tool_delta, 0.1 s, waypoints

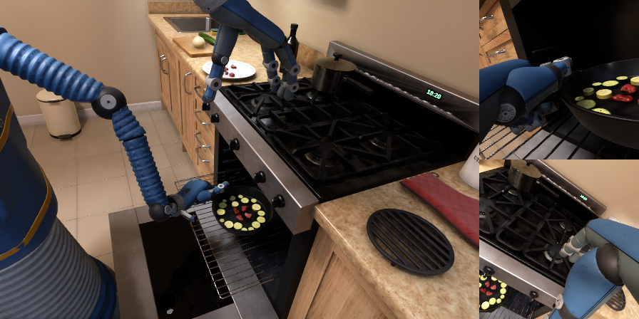R 35 274 666, 0 100 0, 91 0 41, 154, tips 26 -17 196, 37 167 199, 7 168 200, -22 168 194. L -56 957 956, 46 83 32, -20 45 -87, 0, tips 106 -152 127, 39 -76 123, 10 -64 103, -17 -73 100. Camera 1425, 4 59 81, 100 -7 0

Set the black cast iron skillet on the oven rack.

R500500499500500500500 L499501500499498500500t499500500i501490504m499488519r498494517
